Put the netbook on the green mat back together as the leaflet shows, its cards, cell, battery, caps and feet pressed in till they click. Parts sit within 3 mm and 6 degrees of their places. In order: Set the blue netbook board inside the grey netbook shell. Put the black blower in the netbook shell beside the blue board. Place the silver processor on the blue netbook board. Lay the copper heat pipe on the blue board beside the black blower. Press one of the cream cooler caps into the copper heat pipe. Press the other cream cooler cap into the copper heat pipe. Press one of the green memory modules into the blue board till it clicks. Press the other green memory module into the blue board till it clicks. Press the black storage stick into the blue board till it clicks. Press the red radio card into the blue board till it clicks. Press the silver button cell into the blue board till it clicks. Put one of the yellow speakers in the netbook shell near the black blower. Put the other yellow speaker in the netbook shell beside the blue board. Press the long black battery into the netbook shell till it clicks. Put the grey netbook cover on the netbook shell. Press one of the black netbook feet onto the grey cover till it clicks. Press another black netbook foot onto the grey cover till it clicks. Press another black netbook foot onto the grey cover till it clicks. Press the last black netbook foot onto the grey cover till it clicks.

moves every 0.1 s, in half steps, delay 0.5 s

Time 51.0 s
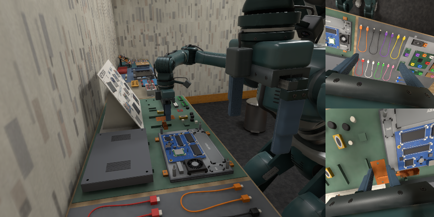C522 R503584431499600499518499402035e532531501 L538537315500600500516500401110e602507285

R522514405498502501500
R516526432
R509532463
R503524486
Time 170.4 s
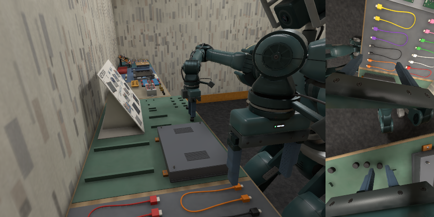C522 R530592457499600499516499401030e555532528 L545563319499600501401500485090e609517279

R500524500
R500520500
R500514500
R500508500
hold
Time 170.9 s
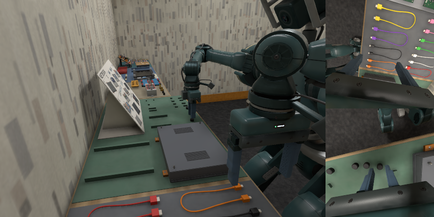C522 R530594457499600499516499401030e555533528 L546563319499600501401500485090e609517279

hold
hold
R500500500500500500470
hold
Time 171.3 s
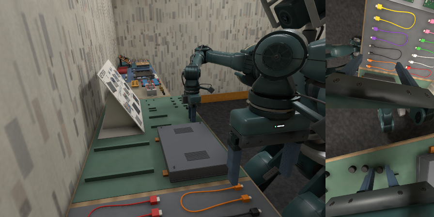C522 R530598457499600499516499401030e555534528 L545563319499600501401500485090e609517279

hold
hold
hold
hold
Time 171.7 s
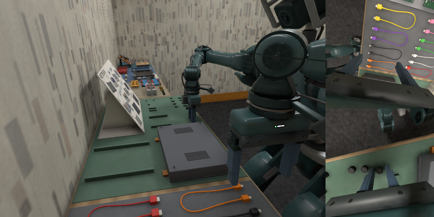C522 R530599457499600499516499401029e555535528 L545563319499600501401500485090e609517279

R499490498
R499472498
R490454492
R477440479
R460444461
R445458445e445466445
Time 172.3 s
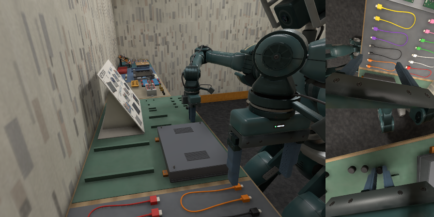C522 R530599457499600499516499401017e555535528 L545563319499600501401500485090e609517279

R433474434
R428488430
R426496427
R425500425
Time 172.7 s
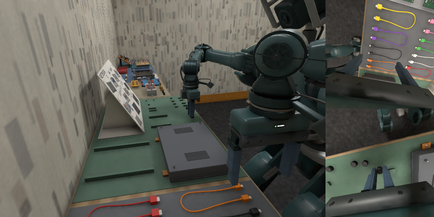C522 R528590455499600499516499401017e553532527 L546563319499600501401500485090e609517279

R430502429
R437502436e463498429
R448504450e475496443
R464510466
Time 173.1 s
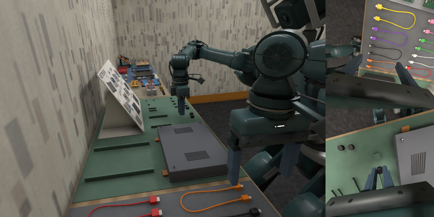C522 R516584442499600499516499401017e541526514 L546563319499600501401500485090e609518279

R482512483
R492506495
R499502498
hold
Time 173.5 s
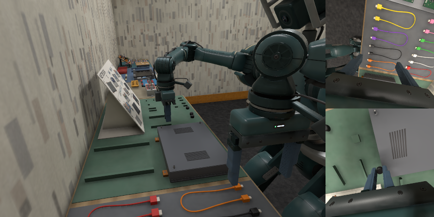C522 R501584427499600499516499401017e531526497 L545563319499600501401500485090e609517279

hold
R499504503
R499510503
R498512501
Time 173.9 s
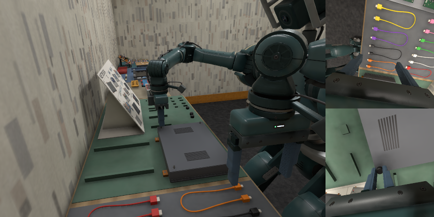C522 R496585422499600499516499401017e529526491 L545563319499600501401500485090e609517279

R500510500
R500510500
R500514500
R500518500
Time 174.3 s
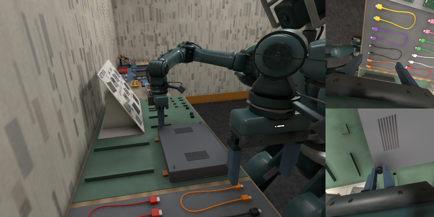C522 R496586422499600499516499401017e528526491 L546563319499600501401500485090e609517279

R500524500
R500532500
R501538502499500498500
R500538500
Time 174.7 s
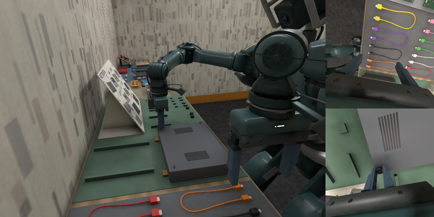C522 R496588422499600499516499401017e528527491 L545563319499600501401500485090e609517279

R500536500
R501520502
R501506502
R500502500
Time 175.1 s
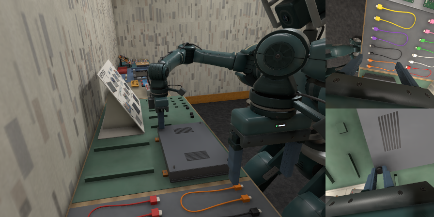C522 R496588422498600499516499401017e528528491 L546563319499600501401499485090e609517279

hold
hold
hold
R500502500500500500513
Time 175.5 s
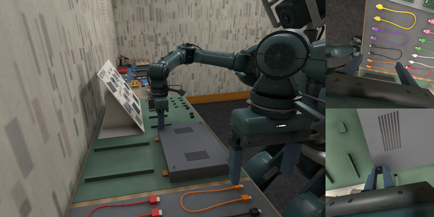C522 R496588422498600498516499401017e528528492 L546563319499600501401499485090e609518279

hold
hold
hold
R503496501
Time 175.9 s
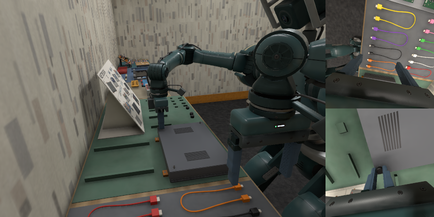C522 R496588422499600498516499401017e528528492 L546563319499600501401500485090e609518279

R506482506
R511468514500498500500
R530470538500488500500e520484542
R548480559500476500500e533486565
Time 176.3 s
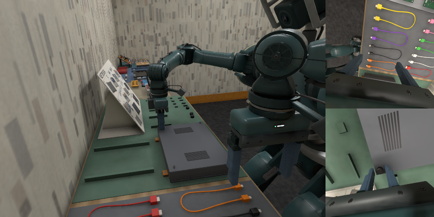C522 R496589422499600499516499401030e528528492 L545563319499600501401500485090e609517279

R557492570500468500500
R557496570500464500500
R554500565500462500500
R552500562502462499500
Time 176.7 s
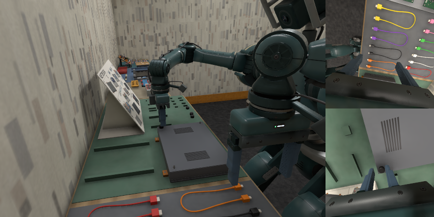C522 R498584424499600498518499402030e529527493 L545563319499600501401500485090e609517279

R550500558502464499500
R549500561502464499500
R550502563500464500500
R553506563500464500500
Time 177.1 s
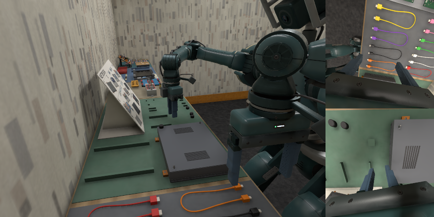C522 R509583439498600498540499408030e537526508 L545563319500600501401500485090e609517279

R556518564500464500500
R552530562502468499500
R538542544502478499500
R521546525501488497500
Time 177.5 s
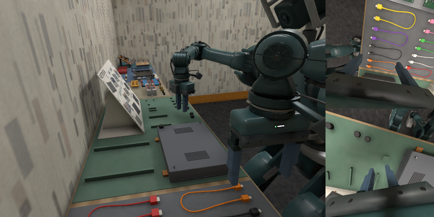C522 R520583451498600499563500422030e547529521 L546563319499600501401500485090e609517279

R507530507
hold
hold
R500500500
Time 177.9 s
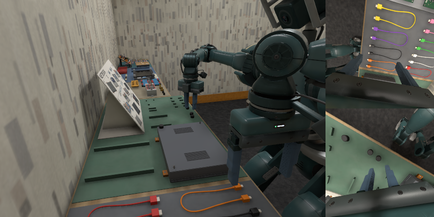C522 R530587465498600499580501439030e562534533 L546563319499600501401500485090e609517279

R500502500
R498510501
R498520501
R498524501
R500524500
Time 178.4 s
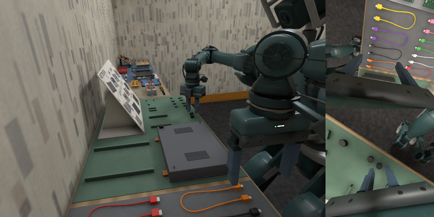C522 R532592466499600499581500442030e565536535 L546563319499600501401500485090e609517279

R499520498
R500516500
hold
hold
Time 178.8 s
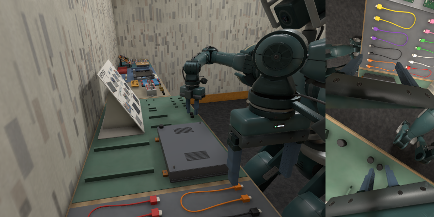C522 R532595467499600499581500442030e565537535 L545563319499600501401500485090e609517279

hold
R500500500498500501470
hold
hold
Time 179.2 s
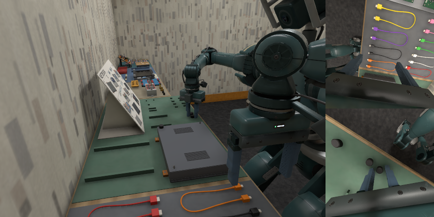C522 R532599467499600499581500442030e565538535 L545563319499600501401500485090e609517279

hold
hold
hold
R499490498e498488497
R499472498
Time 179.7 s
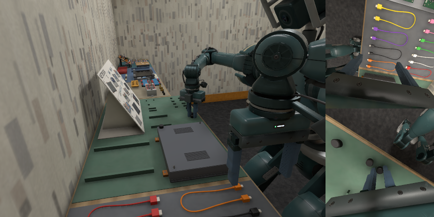C522 R532599467498600498581500442018e566538535 L546563319499600501401500485090e609517279

R501454490501508502500
R504444476502522499500
R504448462502530499500
R503462453502534499500
R504476447500534500500
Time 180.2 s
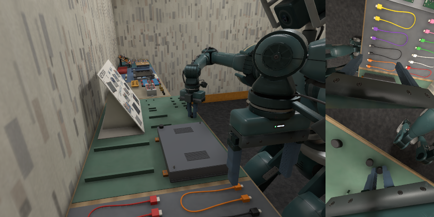C522 R532598467499600498581500442017e566537535 L545563319499600501401500485090e609517279

R504486445499534498500
R504492445500536500500
R506498446500536500500
R506500446498534501500
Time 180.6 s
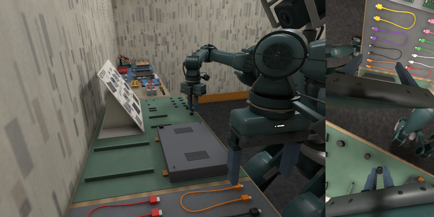C522 R532588462498600499573500432017e561533532 L546563319499600501401500485090e609517279

R506500443498536501500e458480454
R504500440500536500500e456478447
R505500437500534500500e456482440
R505504442499528498500e462490446
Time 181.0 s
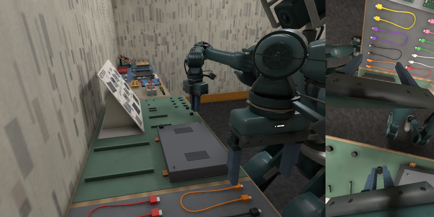C522 R533584450499600499554500416017e551529524 L545563319499600501401500485090e609517279

R505508456498518501500
R502510475498510501500
R501506490
hold
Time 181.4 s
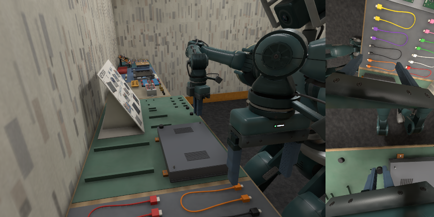C522 R535584438498600499531500405017e542525514 L546563319499600501401500485090e609517279

hold
R500506500
R500510500
R500510500
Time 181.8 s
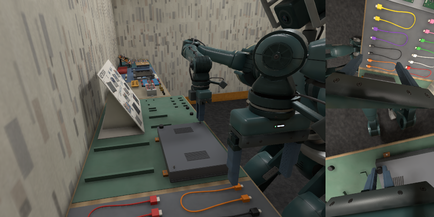C522 R536585429498600499517499401017e535524505 L545563319499600501401500485090e609517279

R500510500
R500512500
R500514500
R500516500
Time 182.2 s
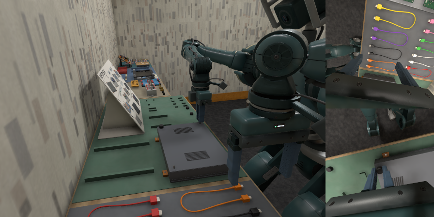C522 R535586429499600498516499401017e535524505 L546563319499600501401500485090e609517279

R500524500
R500530500
R500536500
R500538500
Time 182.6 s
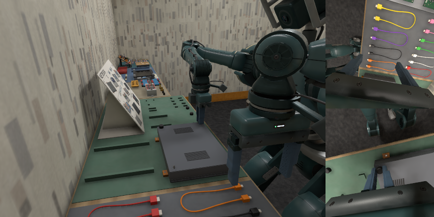C522 R535588429498600498516499401017e535525505 L546563319499600501401500485090e609517279

R500536500
R501520502
R501506502 L496500501
R500502500
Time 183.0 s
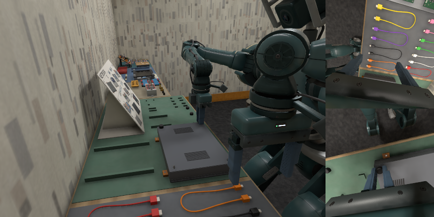C522 R535589429498600498516499401017e535526505 L546563319499600501401499485090e609517279

hold
R500502500
hold
R500502500499500498513
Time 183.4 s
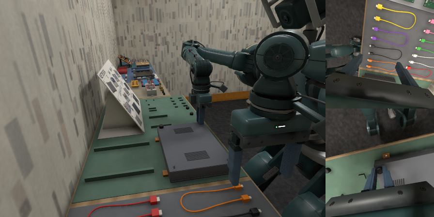C522 R535589429498600498516499401017e535526505 L546564319499600501401500485090e609518279

hold
hold
hold
R501496502
R500482507
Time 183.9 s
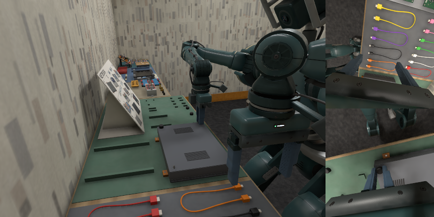C522 R535589429498600498516499401017e535526505 L545563319499600501401500485090e609517279

R499468517
R497470547
R494480578e557498573
R493490600
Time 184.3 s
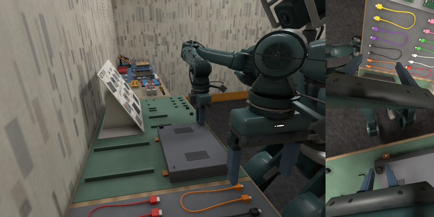C522 R535589429499600498516498401030e535526505 L545563319499600501401500485090e609517279

R493496607
R494502611
R493506610
R493518600
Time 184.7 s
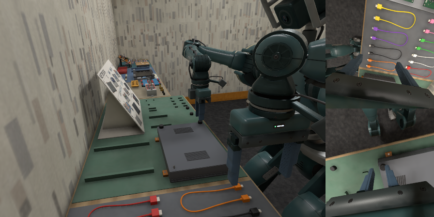C522 R535584433499600498516498401030e538525510 L545563319499600501401500485090e609517279

R492532591
R496542560
R499546532
R499532510
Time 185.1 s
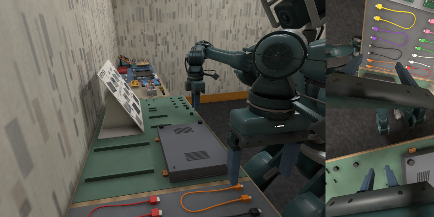C522 R533583455498600498516498401030e556529529 L545563319499600501401500485090e609517279

hold
hold
hold
R500508500
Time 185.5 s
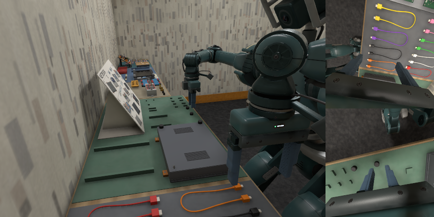C522 R532588474498600498516498401030e573537538 L545563319499600501401500485090e609517279

R498518501
R500526500
R500524500
R500520500
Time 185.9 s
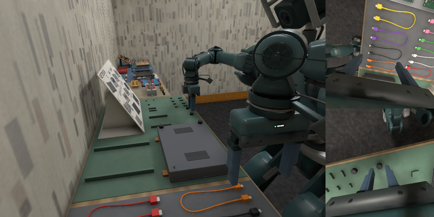C522 R532592475498600499516499401030e574538539 L545563319499600501401500485090e609517279

R499514498
R499508498
R500502500
hold
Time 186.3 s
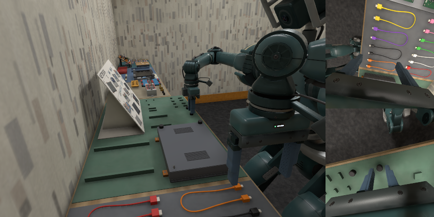C522 R532596475498600499516499401030e574538539 L545563319499600501401500485090e609517279

hold
R500500500500500500470
hold
hold
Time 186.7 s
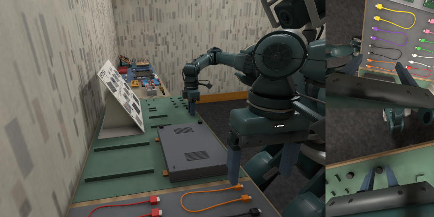C522 R532599475498600499516499401030e574539539 L545563319499600501401500485090e609517279

hold
R500496500
R500480500
R499460496
R502440477
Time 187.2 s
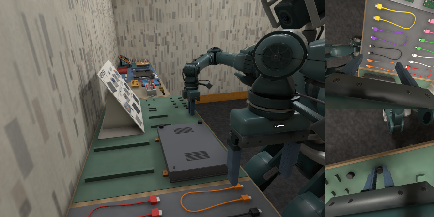C522 R532599475498600499516499401017e574539539 L545563319499600501401500485090e609517279

R506432458
R507442431e433462467
R511462411e417452449
R513480399e407454434
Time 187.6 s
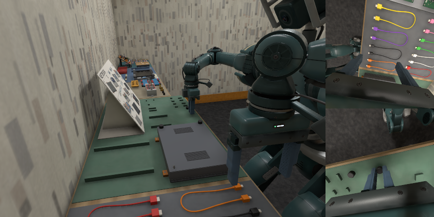C522 R532596475498600499516499401017e574539539 L545563319499600501401500485090e609517279

R514492393500500500500
R513498391
R513502391
R513502391
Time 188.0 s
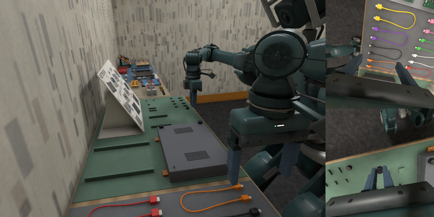C522 R533583464498600499516499401017e566534535 L545563319499600501401500485090e609517279

R512500390e434474391
R513500391500500500500
R513500391
R513500391
